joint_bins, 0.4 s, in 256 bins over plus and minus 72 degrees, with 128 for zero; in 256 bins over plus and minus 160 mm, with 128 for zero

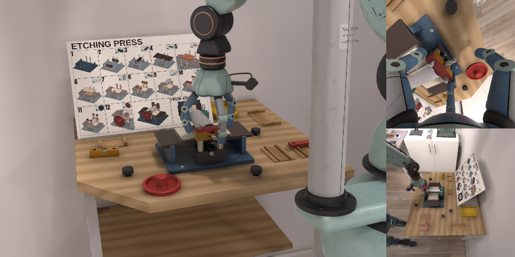R joints -35 22 120 -6 35 -78, 334 242 111, 0 -1 -100, -47 88 0, 102, tips 0 -59 147, 51 30 146, -51 29 147. Torso joints 308. Base. Camera -558 561 482, 89 -27 -36, -30 -95 -2

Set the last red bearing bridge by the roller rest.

128 129 128 128 127 128 160 128 134 128 121 125 128 135 124 128 128 128 128 128
